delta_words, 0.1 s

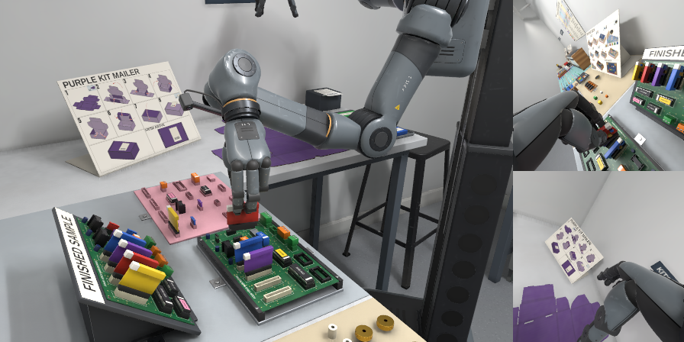R 64 103 1461, 0 100 0, -96 0 28, 96, tips 17 -13 122, 29 106 123, 6 107 125, -18 107 121. L -26 341 638, -1 100 -6, -27 6 96, 3, tips 17 -37 124, 24 -57 125, 6 -57 124, -14 -43 56. Base. Camera 1342, 0 41 91, 100 0 0

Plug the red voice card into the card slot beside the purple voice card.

R right 0 L right 31 down 19 near 41 tipnear 1 ccw 10 tipright 1 close 3t501488496i499507498m500505498r500500500 B500500500
